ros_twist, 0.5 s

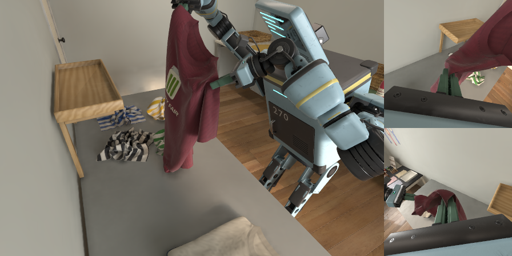R 531 -221 1485, 63 60 -49, 70 -71 3, 3. L 516 21 1329, 60 -61 -52, -72 -69 -1, 2. Base. Camera 870 584 1611, -36 -75 -56, -90 44 0

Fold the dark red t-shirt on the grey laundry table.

right_twist: {linear: {x: -0.044, y: -0.017, z: -0.027}, angular: {x: -0.23, y: 0.17, z: 0.39}}
right_gripper: {position: 0.001}
left_twist: {linear: {x: -0.029, y: 0.081, z: 0.101}, angular: {x: 0.20, y: 0.15, z: -0.40}}
left_gripper: {position: 0.000}
cmd_vel: {linear: {x: 0.000, y: 0.000}, angular: {z: 0.000}}
